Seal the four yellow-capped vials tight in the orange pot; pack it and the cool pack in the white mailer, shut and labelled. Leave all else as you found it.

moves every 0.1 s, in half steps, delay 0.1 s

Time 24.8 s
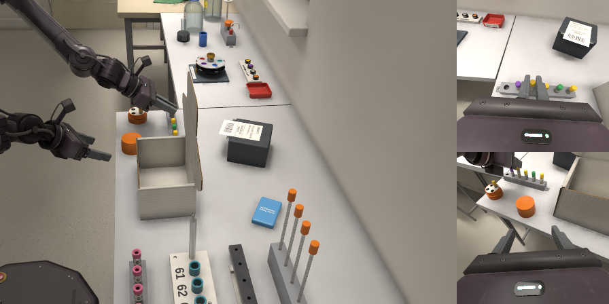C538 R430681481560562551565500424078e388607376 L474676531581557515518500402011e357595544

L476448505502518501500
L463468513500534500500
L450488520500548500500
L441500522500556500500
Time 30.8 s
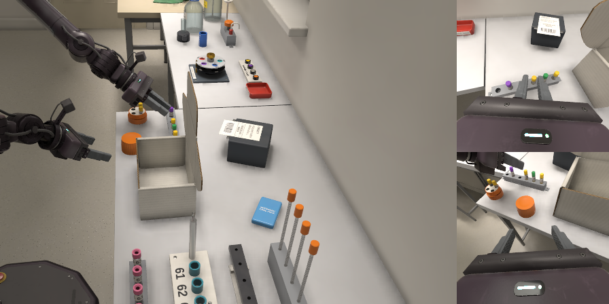C538 R430681481560562551565500424078e388607376 L471676523581558491489499401019e356591548

hold
hold
hold
hold
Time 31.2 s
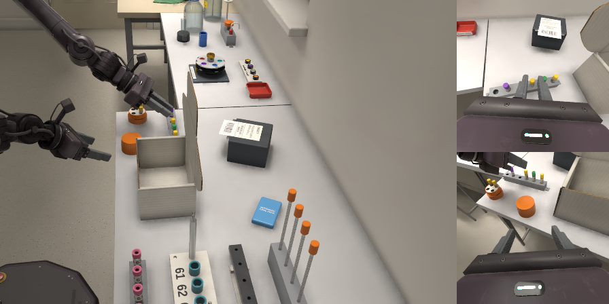C538 R430681481560562551565500424078e388607376 L471676523581558492490500400019e356591548

hold
L506512497
L514524496
L516526496
L514522496
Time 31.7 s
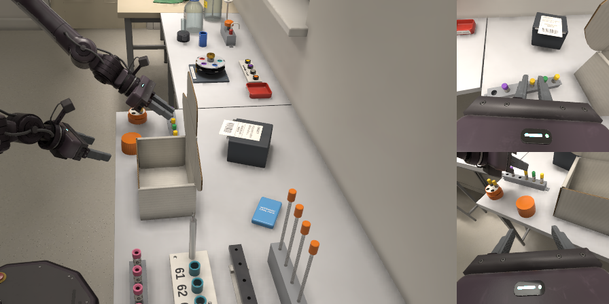C538 R430681481560562551565500424078e388607376 L473680522581558492490500400019e360594545

L506512497
hold
L499498497
L499498497500500500481
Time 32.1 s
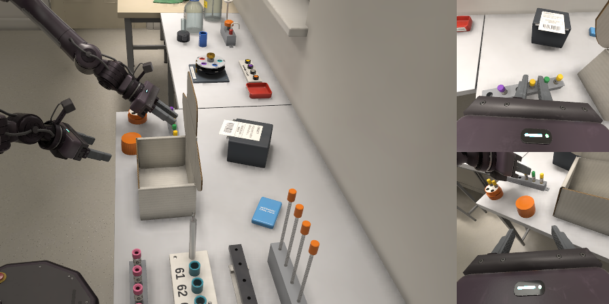C538 R430681481560562551565500424078e388607376 L475682522581558492490500400019e361595544

hold
hold
L498498499
hold
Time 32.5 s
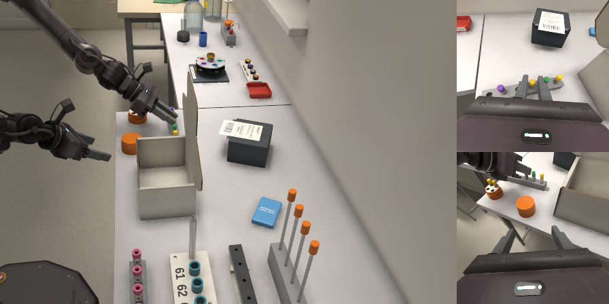C538 R430681481560562551565500424078e388607376 L475682522581558492490500400012e361595544

hold
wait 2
L498490499
L499482497
L499474497
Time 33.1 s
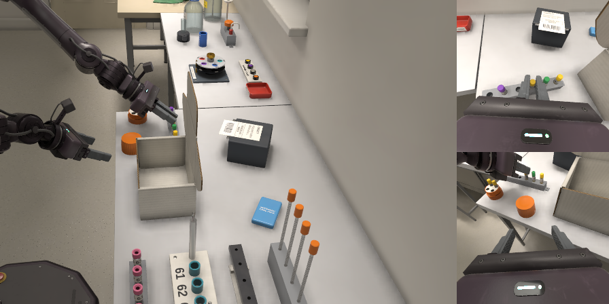C538 R430681481560562551565500424078e388607376 L475682522581558492490500401011e361595544

L499462497
L499444497
L494426499501502498500
L467446509502512501500
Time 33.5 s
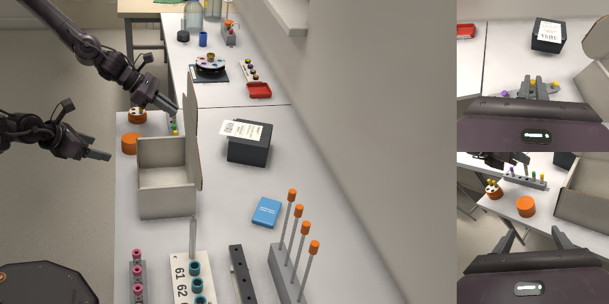C538 R429681480560562551565500424078e388607376 L475671522581558492490500401011e358590550

L449478517500524500500
L435496525498532499500
L429502528500534500500
L425502526500536500500
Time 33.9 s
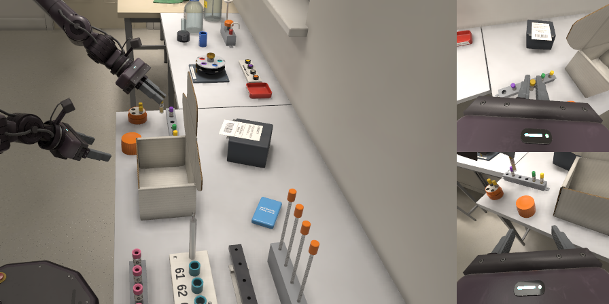C538 R430681481560562551565500424078e388607376 L462668528578558475469500405011e352578560

L426500525500536500500
L430502522500532500500
L439502523500528500500
L453500517500518500500
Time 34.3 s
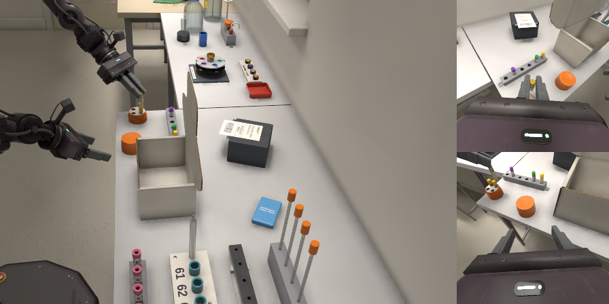C538 R430681481560562551565500424078e388607376 L447669533569557456446500416011e350568566

L468500512
L484500504
hold
L499498497
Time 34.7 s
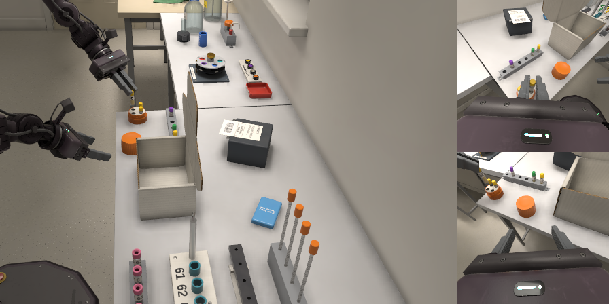C538 R430681481560562551565500424078e388607376 L442669535568558454444500417011e349566567

hold
hold
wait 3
L499512497
L500524496
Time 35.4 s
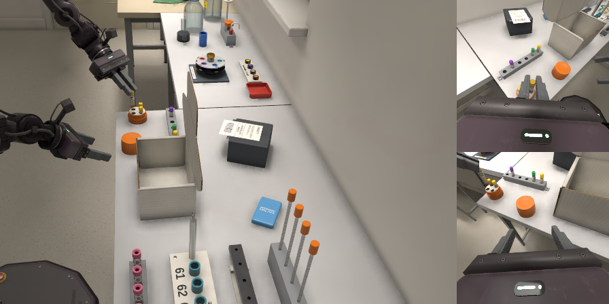C538 R430681481560562551565500424078e388607376 L442670535568558454444500417011e350567567

L500524496
L499518497
L497514498
L497514498
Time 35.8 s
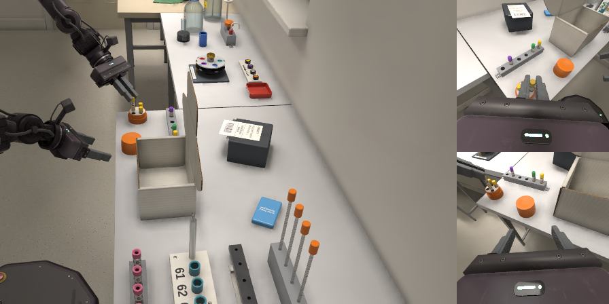C538 R430681481560562551565500424078e388607376 L443675535568557454444500417011e351571565

L498514499
L499512497
L498510499
hold
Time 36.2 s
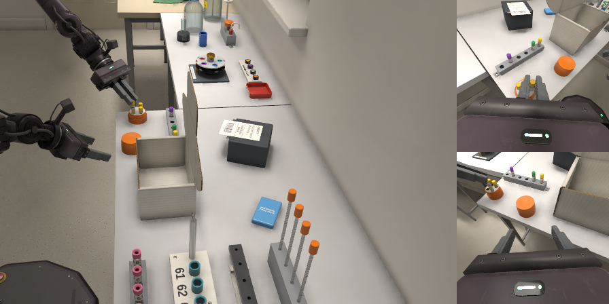C538 R429681480560562551565500424078e388607376 L443677535568557454444500417011e351573564

hold
L496514500
L496524500
L496530500
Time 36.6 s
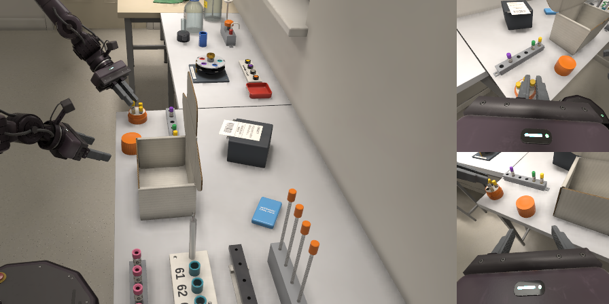C538 R429681481560562551565500424078e388607376 L443678535569556454444500417011e352575563

L496532500
L496534500502500504500
L494532499
L494524499
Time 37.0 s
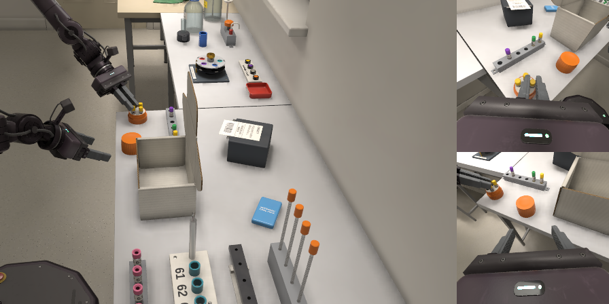C538 R429681481560562551565500424078e388607376 L443683535569556454444500417011e353578560

L494518499
hold
hold
L496508500
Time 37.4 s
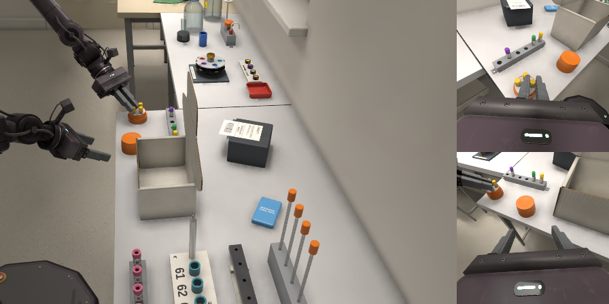C538 R429681480560562551565500424078e388607376 L443683535569555454444501417011e353579560

L497498498501500505510
L497496498502500504508
hold
hold
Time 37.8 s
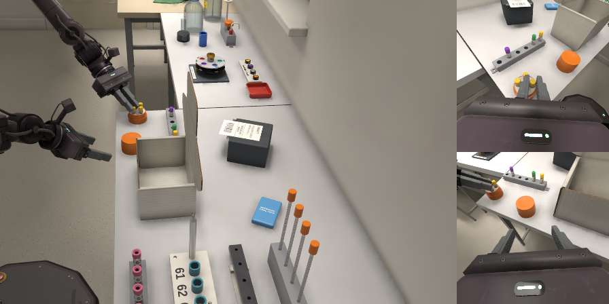C538 R430681481560562551565500424078e388607376 L443683535568557454444500417021e353577561

hold
hold
hold
hold
hold
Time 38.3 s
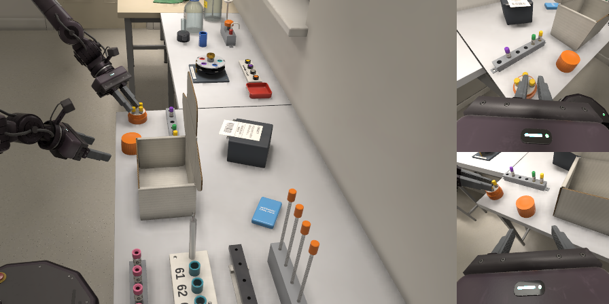C538 R430681481560562551565500424078e388607376 L443683535568558454444500417019e353577561

hold
L493482501
L490466501500498500500
L509470489500492500500
L532482468500484500500
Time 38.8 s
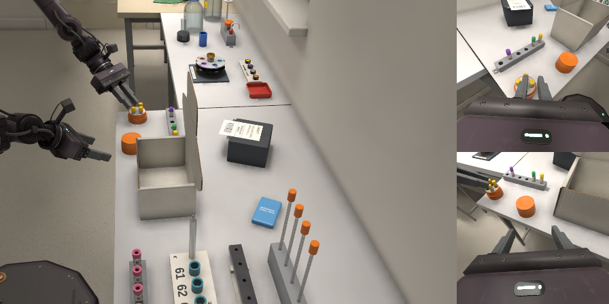C538 R430681481560562551565500424078e388607376 L442678535568558455445500416019e351574563

L554490450500476500500
L564494440500472500500e501548466
L570496434500470500500
L569498436500468500500
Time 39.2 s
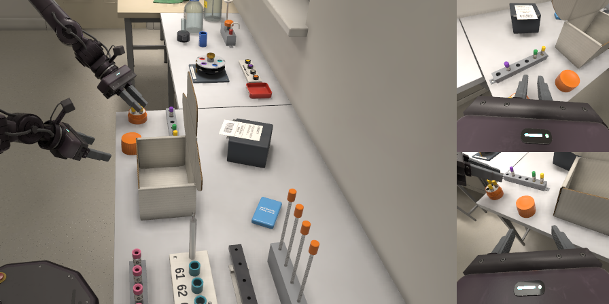C538 R430681481560562551565500424078e388607376 L453677526574558466459500409019e351580559

L571496437501468498500
L567496439500470500500
L553496447500476500500
L539496460502482501500
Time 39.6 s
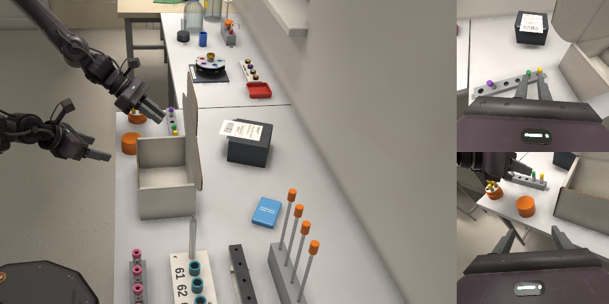C538 R430681481560562551565500424078e388607376 L468677512580558484481500402019e355593547

L520498477502490501500
hold
hold
hold
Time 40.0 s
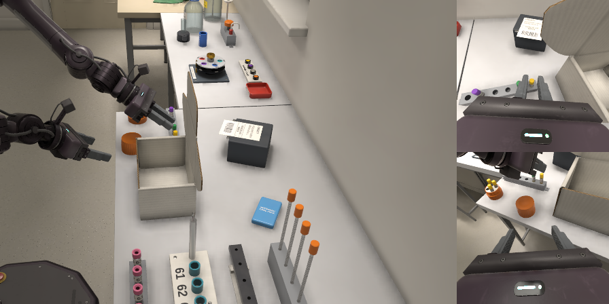C538 R430681480560562551565500424078e388607376 L474676507581558492490500401019e358597541

hold
hold
hold
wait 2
L505512499
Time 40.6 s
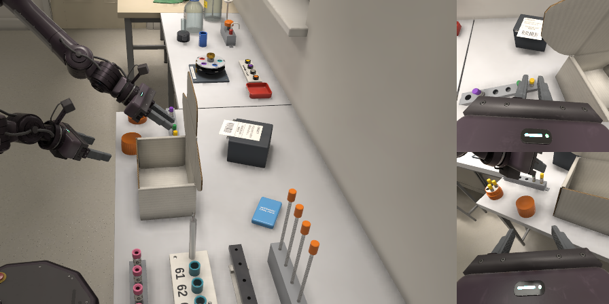C538 R430681481560562551565500424078e388607376 L474676507581558492490500401019e358597541

L513524498
L516526496499498497500
L516522496
L508514498
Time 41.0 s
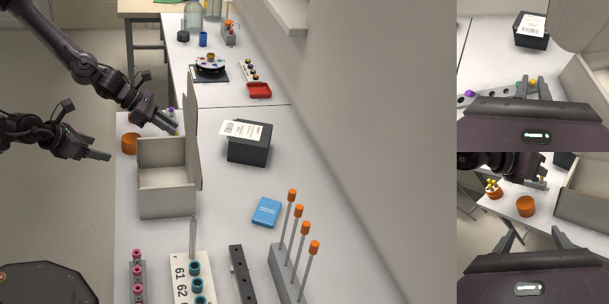C538 R430681481560562551565500424078e388607376 L477682507582557492490500400019e362600537

hold
L497498498
L497498498500500500481
L498498499
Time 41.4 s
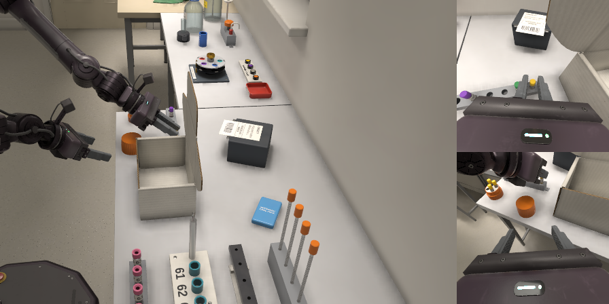C538 R430681481560562551565500424078e388607376 L478682507582557492490500400019e363600536

hold
hold
hold
hold
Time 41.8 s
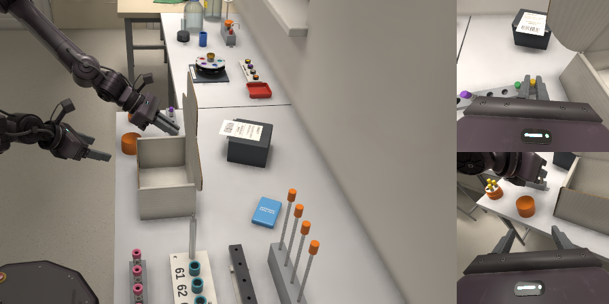C538 R430681481560562551565500424078e388607376 L478682507582557492490500400011e363600536

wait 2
L499490497
L499480497
L499470497
L499458497
L497436501
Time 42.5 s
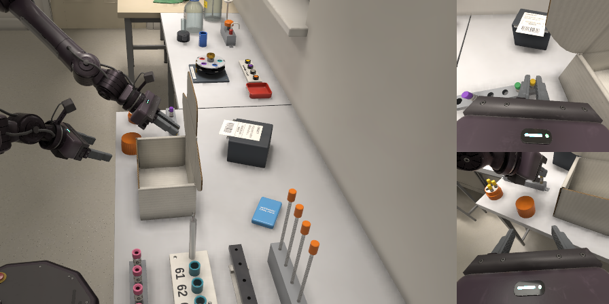C538 R430681481560562551565500424078e388607376 L478680507581558492490500400011e362599539

L487416506499504497500
L454452532502516501500
L437492558502528501500
L425508570500532500500
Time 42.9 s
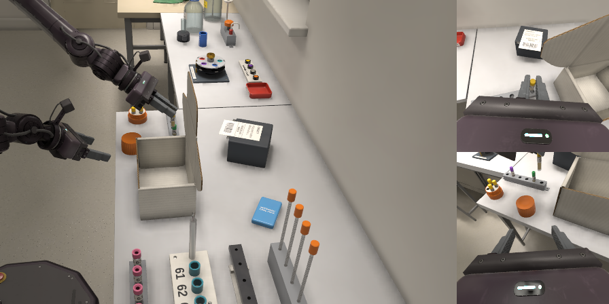C538 R429681480560562551565500424078e388607376 L472667512581557486483501401011e355588552

L421506575500532500500
L418502571500534500500
L419500569499534502500
L424502565499530502500
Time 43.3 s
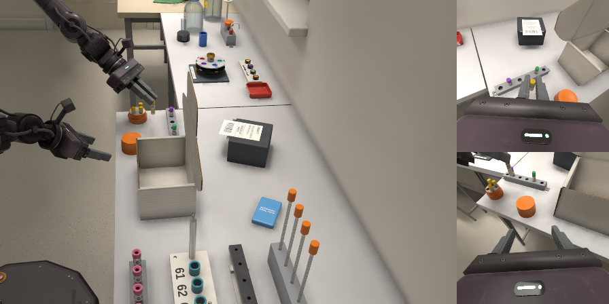C538 R430681481560562551565500424078e388607376 L455668528575557466459500409011e350573564

L433502561500526500500
L452500544501518498500
L468500528
L484500512
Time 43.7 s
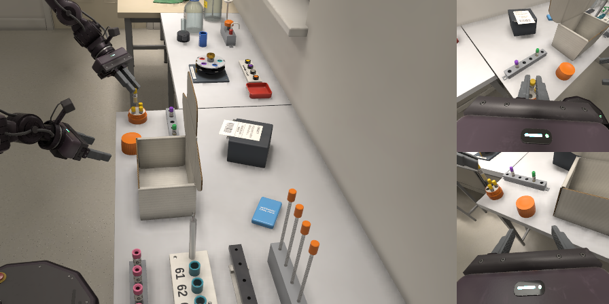C538 R430681481560562551565500424078e388607376 L442669540568557454444500417011e349566567

L495498501500500500500
hold
hold
hold
